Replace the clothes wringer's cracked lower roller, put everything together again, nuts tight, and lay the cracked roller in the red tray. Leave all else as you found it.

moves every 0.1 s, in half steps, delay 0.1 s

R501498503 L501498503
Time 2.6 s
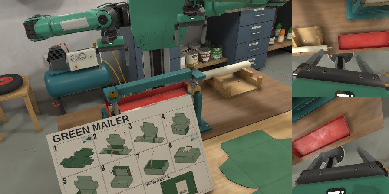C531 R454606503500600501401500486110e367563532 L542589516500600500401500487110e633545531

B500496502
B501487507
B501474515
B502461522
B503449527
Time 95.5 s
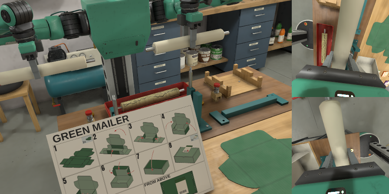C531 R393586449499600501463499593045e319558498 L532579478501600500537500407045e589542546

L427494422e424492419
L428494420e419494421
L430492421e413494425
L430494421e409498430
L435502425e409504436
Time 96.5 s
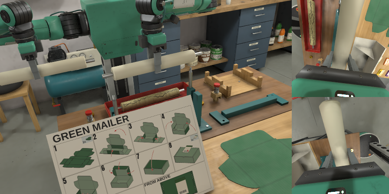C531 R393586449500600501463499593045e319558497 L499588443501600500537499407045e556545518

L506584502
L503582503e503544493
L500572504e500536494
L502554505e500530496
L502530505e497518497
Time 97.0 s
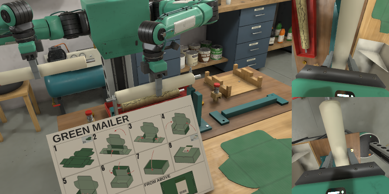C531 R393586449500600501463499593045e319558498 L500611442501600500537500407045e558556516

L502508505
hold
hold
hold
hold
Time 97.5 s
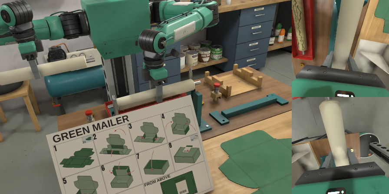C531 R393586449500600501463499593045e319558497 L500614443501600500537500407045e558557517

hold
hold
L502492505
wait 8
L500492504
L499494504
L499508504
L500522504
L500532504
L501534503
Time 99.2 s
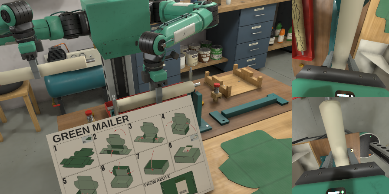C531 R393586449500600501463499593045e319558497 L499618442501600500537500407045e558560516

L500538504
L502544505
L502552505
L503552503e493530495
L501548503e493524497
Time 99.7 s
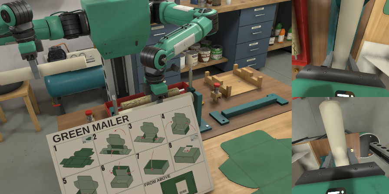C531 R393586449500600501463499593045e319558497 L500632443501600500537500407045e558568516

L500538504e493524497
L500528504e493522497
L501516503e493514497
Le493508497
L500498504
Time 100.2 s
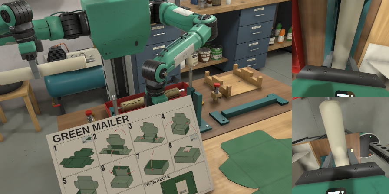C531 R393586449500600501463499593045e319558497 L500641442501600500537499407045e557572516

hold
hold
hold
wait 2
L500500504500500500515
hold
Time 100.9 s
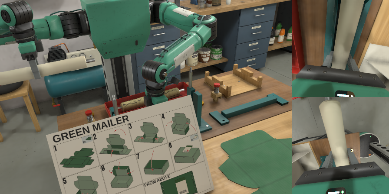C531 R393586449500600501463499593045e319558497 L500641442501600500537499407045e557572516

hold
hold
L503484503
L503458503e500478500
L501426503e498460499
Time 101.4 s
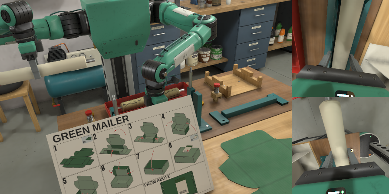C531 R393586449500600501463499593045e319558497 L500638442501600500537500407060e557570516

L500402504e501450503
L500388504e500446504
L502386505e495446502
R516490502 L507388505500500500500e494444504
R541486499 L512386507
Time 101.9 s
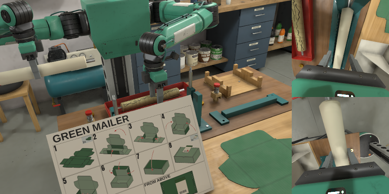C531 R394586449500600501463499593045e319558497 L500611443501600500537499407060e558555517

R572486498 L525388514500500500494
R596484497 L539396522
R609484496e572470436 L557412531
R611484496498498499500e577466440 L575432540
R611482496 L589458546
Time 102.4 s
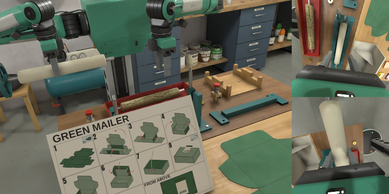C531 R418585447499600501463499593045e335551482 L512586448501600500537499407054e566544524

R611482496 L597480549e569496553
R612482494 L602498553e572504558
R610484494 L602502553e570508562
R610484494 L601502550e564512562
R612484494 L597502549500500500500e558514561
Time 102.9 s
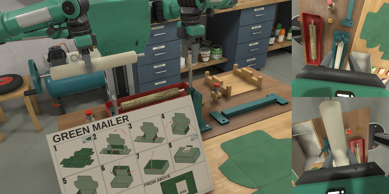C531 R447583445499600500463499593045e359545469 L538585461501600499537499407054e586544541

R612484494 L584502544e546514552
R610482494 L562500533e532510538
R608482493 L535500520
R608484493 L513500511
R604490493 L500498504
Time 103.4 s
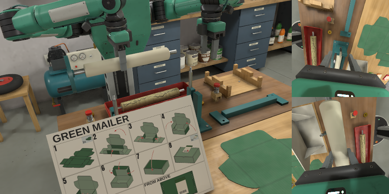C531 R477581442499600500463499593045e388541463 L552586468501600499537499407054e594546551

R595502494
R573520494
R542538497
R515556500
R500572500
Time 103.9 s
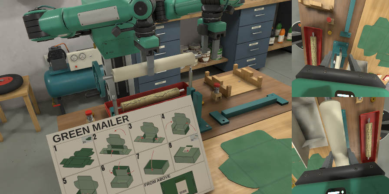C531 R494591441500600500463500593045e404546462 L553586468501600500537499407054e594546550

R494582500
R496582500
R497570501
R497552501e503526497
R497528503e503514499
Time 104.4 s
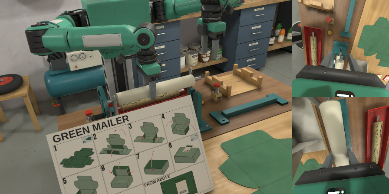C531 R494613441500600500463500593045e402556460 L552586467501600500537499407054e594546550

R497506503e504506500
Re504504500
hold
hold
hold
hold
